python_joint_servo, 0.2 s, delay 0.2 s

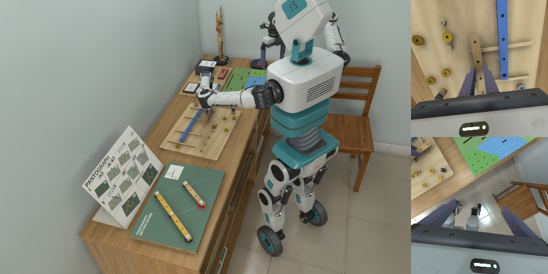R joints 109 37 -89 105 -72 99 -111, 417 -143 331, 0 0 -100, 0 -100 0, 128. L joints 69 28 -80 62 -107 81 160, 571 222 44, 0 0 -100, 81 59 0, 21. Torso joints 389. Base. Camera -918 1071 1344, 66 -36 -66, -53 -84 -8
right.servo_j([1.906, 0.651, -1.546, 1.830, -1.252, 1.719, -1.935])
right.gripper.move(0.128)
left.servo_j([1.199, 0.488, -1.392, 1.083, -1.863, 1.420, 2.789])
left.gripper.move(0.021)
torso.move(0.389)
base.move(0.000, 0.000, 0.000)

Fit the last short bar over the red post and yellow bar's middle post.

right.servo_j([1.906, 0.650, -1.546, 1.830, -1.252, 1.720, -1.934])
left.servo_j([1.260, 0.554, -1.366, 1.203, -1.831, 1.512, 2.827])
left.gripper.move(0.015)
